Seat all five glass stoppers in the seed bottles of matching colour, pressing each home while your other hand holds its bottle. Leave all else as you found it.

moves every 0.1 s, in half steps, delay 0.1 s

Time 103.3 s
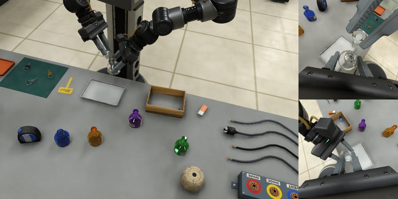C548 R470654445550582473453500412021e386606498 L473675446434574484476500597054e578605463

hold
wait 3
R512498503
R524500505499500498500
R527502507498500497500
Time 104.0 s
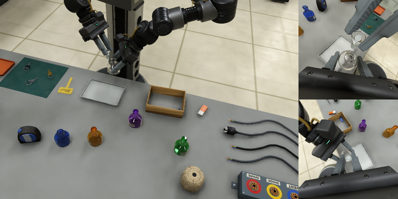C548 R472654445550582473453500412021e386605497 L473675446434574484476500597054e578605463

R525506507
R514508505 L498498501
R504510502
R500512500
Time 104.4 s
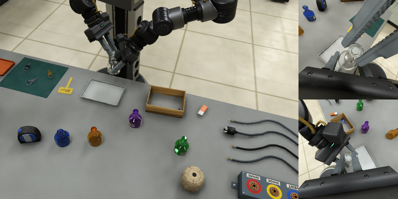C548 R476656446551581472453500412021e389607497 L473675446434574484476500597054e578605463

R500514500
R498510501
R498504501
hold
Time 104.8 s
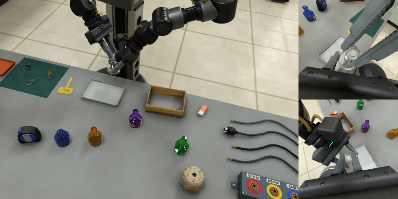C548 R476658446552581472453500412021e389609497 L473675446434574484476500597054e578605463

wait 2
R500508500
R500518500
R498520501
R498516501500500500510
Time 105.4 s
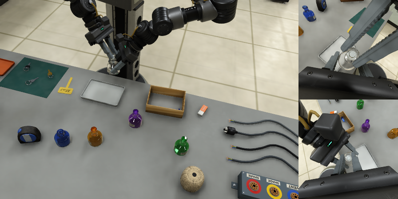C548 R476660446552581472453500412021e389610497 L473675446434574484476500597054e578605463

R498510501500500500507
hold
hold
hold
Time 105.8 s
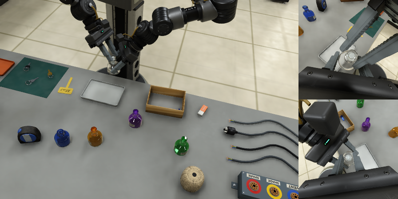C548 R476662446552581472453500412028e389612497 L473675446434574484476500597054e578605463

hold
R502490499
R503482498
R504478499
R506480501
